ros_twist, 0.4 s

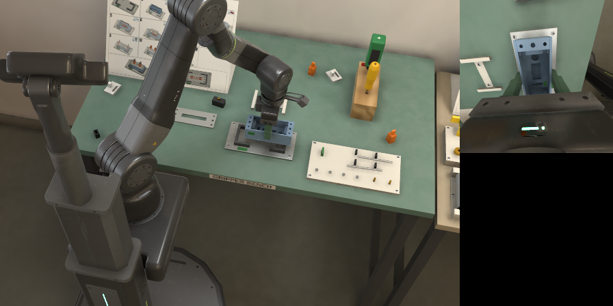R 379 -326 76, -1 0 -100, -100 0 1, 58. Base. Camera -731 -405 1432, 59 10 -80, 20 -98 2

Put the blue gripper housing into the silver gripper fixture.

twist: {linear: {x: -0.002, y: 0.038, z: -0.021}, angular: {x: 0.00, y: -0.02, z: 0.00}}
gripper: {position: 0.048}
cmd_vel: {linear: {x: 0.000, y: 0.000}, angular: {z: 0.000}}
